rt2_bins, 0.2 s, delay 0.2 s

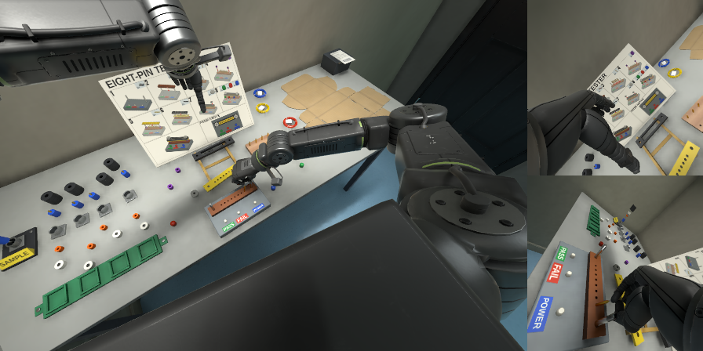R 419 -89 873, 3 7 -100, 37 93 8, 0, tips 6 37 89, 16 40 90, 5 37 60, -8 35 54, -18 33 49. L 567 -47 1120, 0 0 -100, -100 0 0, 81, tips 13 10 103, 18 -89 104, 3 -90 105, -11 -90 102, -24 -88 86. Base. Camera 119 -30 1433, 47 -21 -86, -40 -92 0

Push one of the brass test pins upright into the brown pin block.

0 126 128 128 128 128 128 255 128 128 128 128 128 128 128 128 128 128 128 128 128 128 128 128 128 128 128 128 128 0 128 128 128 128 128 128 128 128 128 128 128 128 128 128 128 128 128 128
